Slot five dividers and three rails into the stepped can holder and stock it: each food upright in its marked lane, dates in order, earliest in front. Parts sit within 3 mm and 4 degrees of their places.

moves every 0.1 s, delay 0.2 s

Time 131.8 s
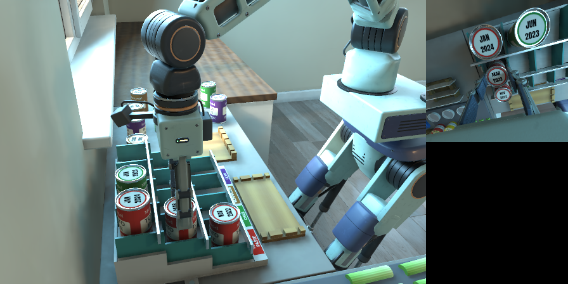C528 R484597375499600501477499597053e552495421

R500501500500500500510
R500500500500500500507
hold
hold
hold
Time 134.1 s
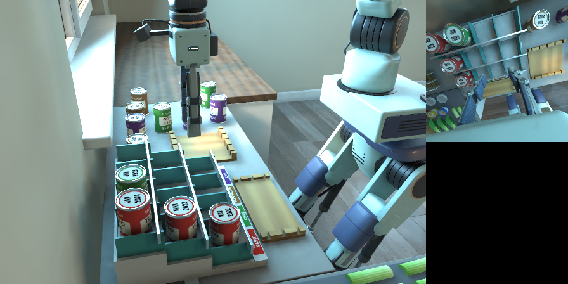C528 R487576424499600500478500598060e563467450

R504504562
R504503562500501500500e502494518
R503503562
R503504561
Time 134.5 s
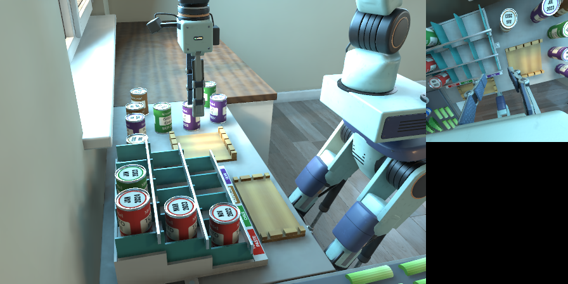C528 R488578448499600500479500598060e565464458

R504504562501501499500
R503504561
R503504562
R503504562500501500500
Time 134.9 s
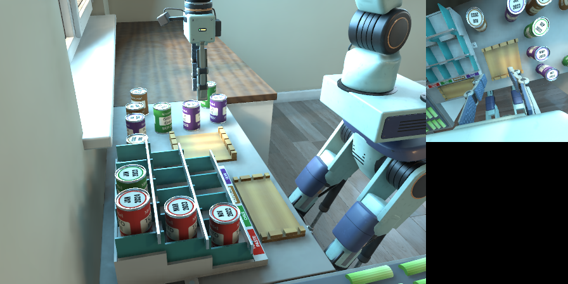C528 R489580478500600500480500598060e563463468

R504504562
R503504561
R503503563501501500500
R503503561
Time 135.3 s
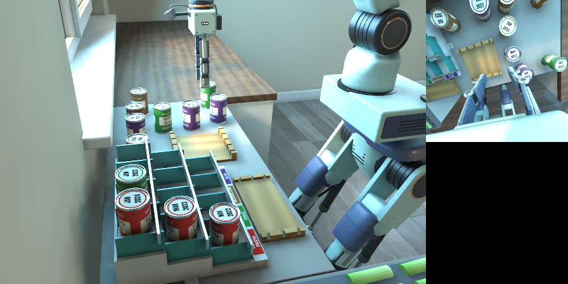C528 R491581505500600499481501598060e558464476

R504504562
R503504561500501500500
R503504559e482514524
R503505554
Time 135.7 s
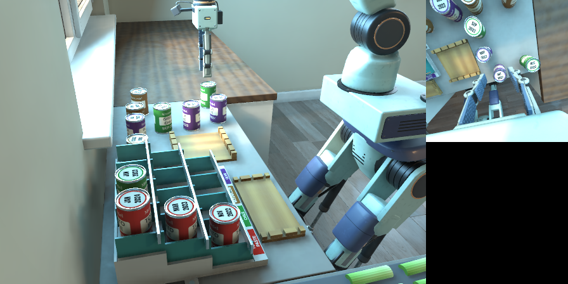C528 R492583532500600499482501598060e550469487

R502510544
R502516534501501501500
R501521521
R500523512
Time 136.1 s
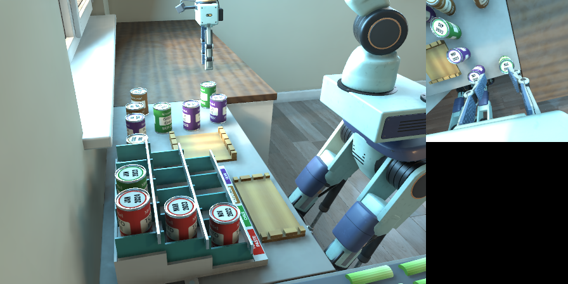C528 R493587554501600499482501598060e543475497

R499518504
R500511501
R501505500
R500502500
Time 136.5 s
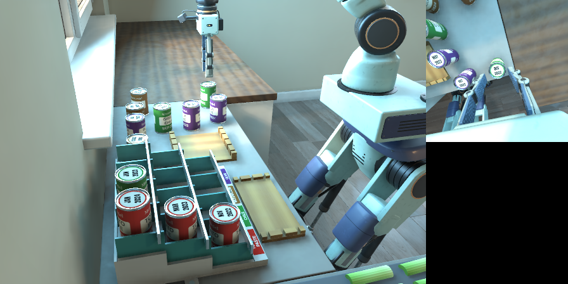C528 R493595559500600500483500599060e540479500

hold
hold
hold
R501505500500500500512
R502511500
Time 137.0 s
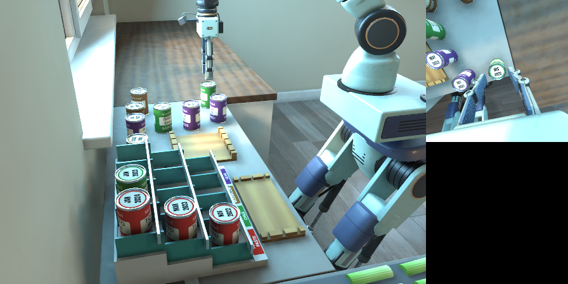C528 R493596559500600500483500599060e540479500

R501514500
R500514500
R500516499
R500518500
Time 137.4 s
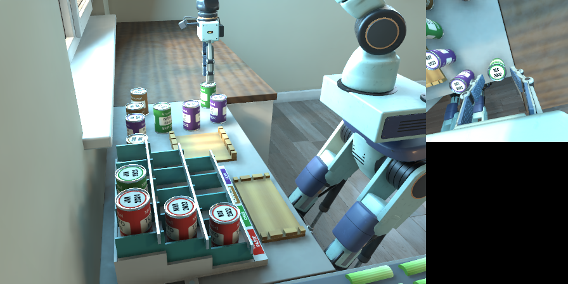C528 R494600559500600500483500599072e539480501

R500515500
R500510500
hold
hold
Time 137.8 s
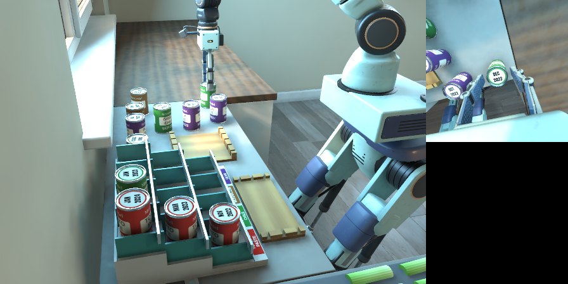C528 R494607559500600500483500599072e537483503

hold
R500500500500500500468
hold
hold
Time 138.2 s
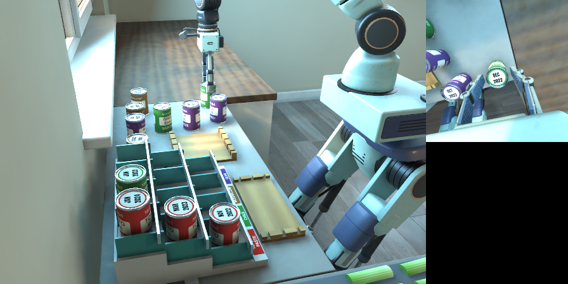C528 R494608559500600500483500599072e536484503

hold
hold
hold
hold
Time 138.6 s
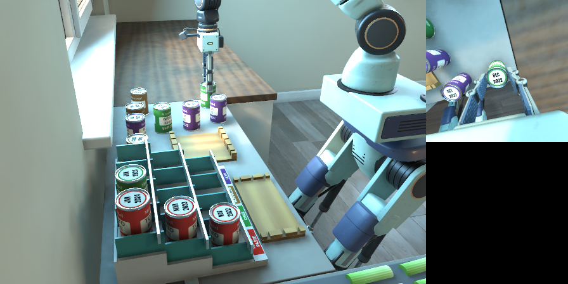C528 R494608559500600500483500599053e536484503

hold
R500493500
R500485499
R500470496
R500459492e514482484
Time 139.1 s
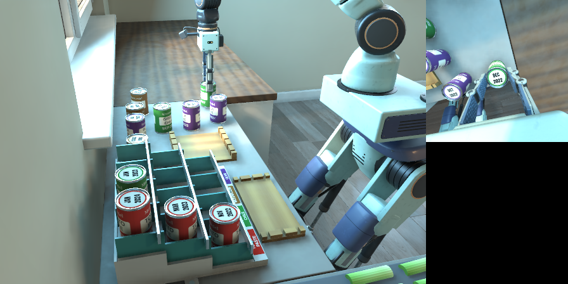C528 R494605559500600500483500599053e537482502

R499453482
R498458471
R496467458
R495476449500499499500
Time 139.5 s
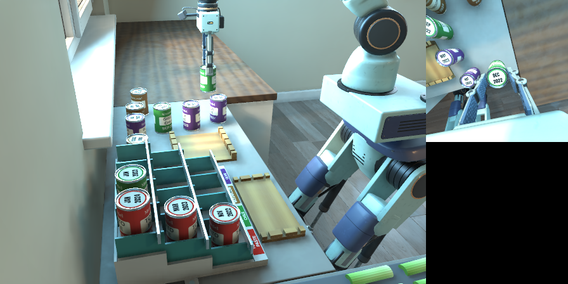C528 R493587551499600500483500599053e545473494

R494486442
R494492438
R495496438
R495496439499499500500
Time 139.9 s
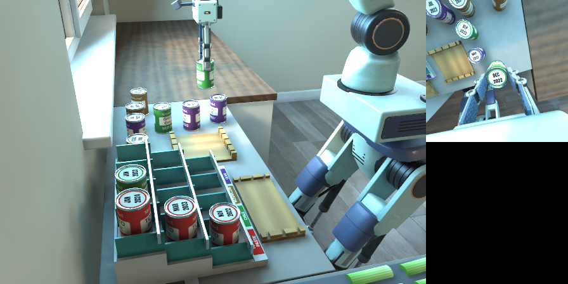C528 R491579526500600501482499598053e554466482

R494496437e512494477
R494495437
R494495437
R494496438
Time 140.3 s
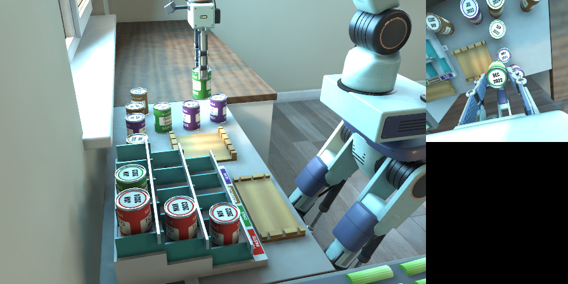C528 R489578503499600500482500598053e559464475

R494496439499499500500
R494495438
R494495438
R495496439
